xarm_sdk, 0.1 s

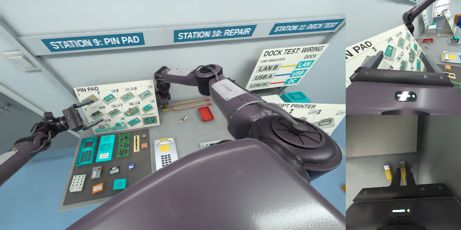R 618 -260 13, 7 1 -100, 94 -34 6, 14. L 621 123 212, 9 -99 -7, -96 -7 -28, 110. Base. Camera 118 -36 690, 48 -29 -83, -51 -86 0
right.set_servo_cartesian([617.6, -260.3, 13.2, 176.5, -1.8, 70.3])
right.set_gripper_position(107)
left.set_servo_cartesian([621.2, 123.5, 212.0, -103.7, -73.0, -161.6])
left.set_gripper_position(850)
base.move(0.0, 0.0, 0.0)

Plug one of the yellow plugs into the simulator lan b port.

right.set_servo_cartesian([612.8, -271.0, 15.2, 175.9, -2.6, 70.3])
right.set_gripper_position(3)
left.set_servo_cartesian([621.8, 123.9, 211.7, -104.0, -72.9, -161.3])
base.move(0.0, -0.1, 0.0)
